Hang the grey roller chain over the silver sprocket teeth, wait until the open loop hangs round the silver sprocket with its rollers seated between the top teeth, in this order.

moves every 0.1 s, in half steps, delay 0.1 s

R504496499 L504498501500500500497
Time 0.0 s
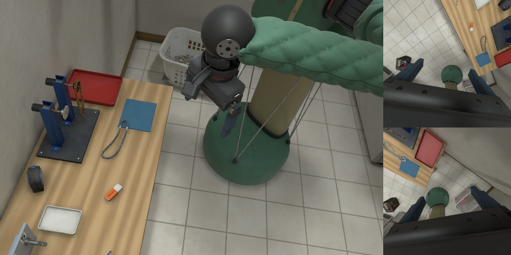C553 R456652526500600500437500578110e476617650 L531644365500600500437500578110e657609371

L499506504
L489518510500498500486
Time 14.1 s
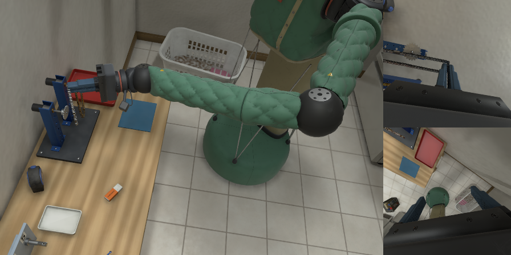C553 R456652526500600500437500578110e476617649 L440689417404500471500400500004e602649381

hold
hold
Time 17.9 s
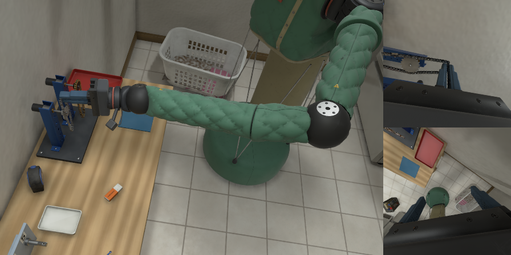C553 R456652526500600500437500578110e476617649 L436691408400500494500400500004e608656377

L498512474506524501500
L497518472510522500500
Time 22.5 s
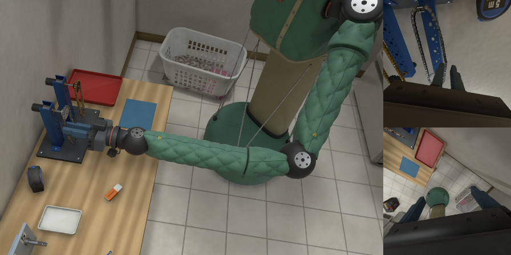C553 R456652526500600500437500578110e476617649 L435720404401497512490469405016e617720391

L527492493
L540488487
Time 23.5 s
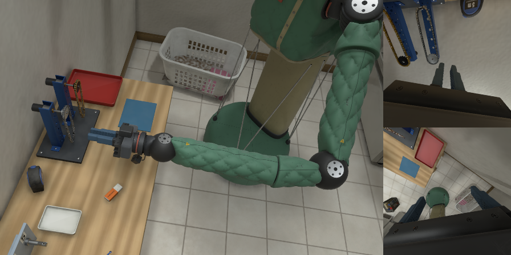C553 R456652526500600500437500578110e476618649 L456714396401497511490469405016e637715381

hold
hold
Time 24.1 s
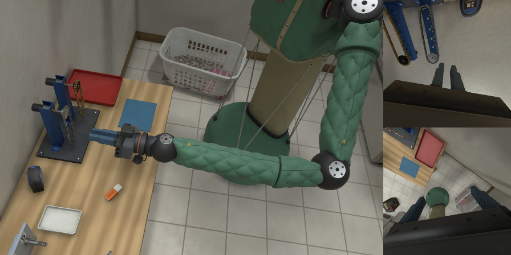C553 R456652526500600500437500578110e476618649 L457714396401497512490469405016e638714380

L502496500
hold
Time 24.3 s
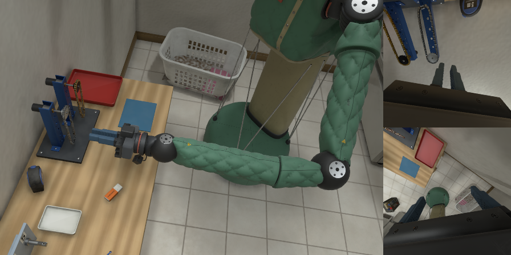C553 R456652526500600500437500578110e476618649 L457714396401497512490469405016e638714380

hold
hold
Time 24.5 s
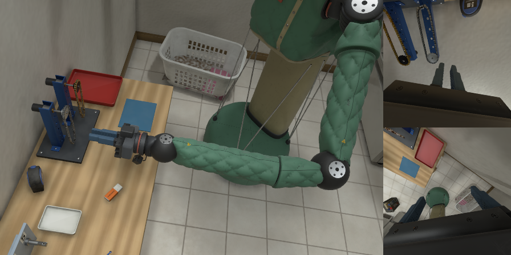C553 R456652526500600500437500578110e476618649 L457714396401497512490469405016e638714380

hold
hold
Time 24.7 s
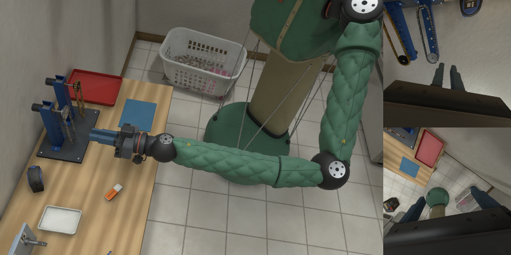C553 R456652526500600500437500578110e476618649 L457714396401497512490469405016e638714380

hold
hold
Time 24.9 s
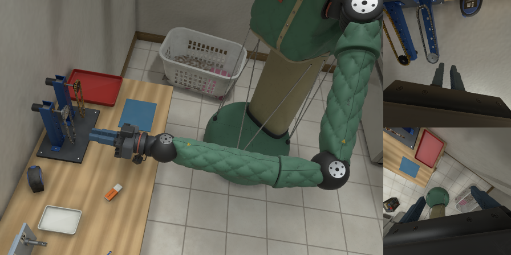C553 R456652526500600500437500578110e476618649 L457714396401497512490469405016e638714380

hold
hold
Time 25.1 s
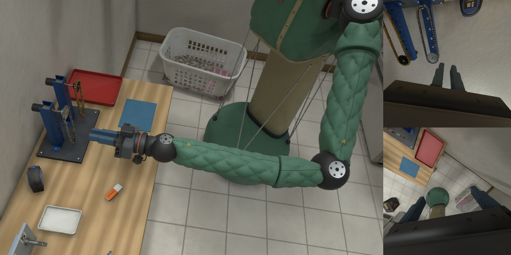C553 R456652526500600500437500578110e476618649 L457714396401497512490469405016e638714380

hold
hold
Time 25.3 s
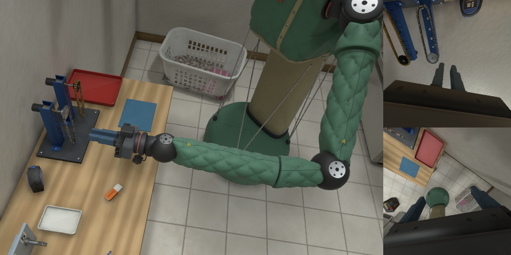C553 R456652526500600500437500578110e476618649 L457714396401497512490469405016e638714380

hold
hold
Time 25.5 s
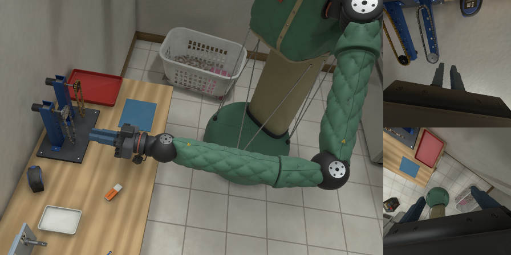C553 R456652526500600500437500578110e476618649 L457714396401497512490469405016e638714380

hold
hold
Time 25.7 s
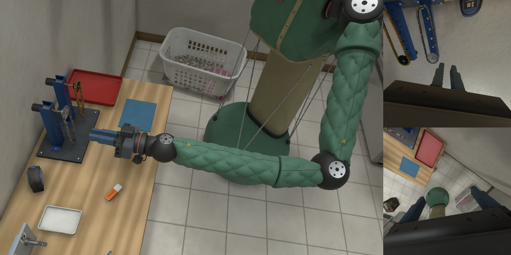C553 R456652526500600500437500578110e476618649 L457714396401497512490469405016e638714380

hold
hold
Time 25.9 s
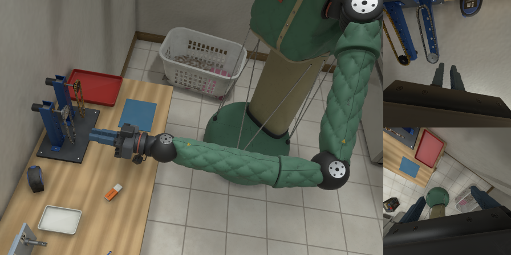C553 R456652526500600500437500578110e476618649 L457714396401497512490469405016e638714380

hold
hold
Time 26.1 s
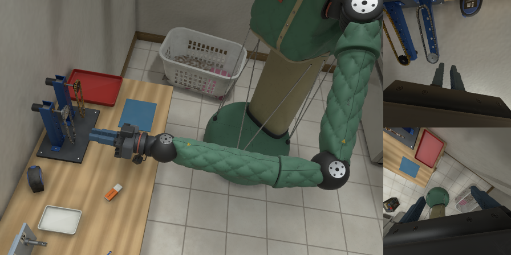C553 R456652526500600500437500578110e476618649 L457714396401497512490469405016e638714380

done
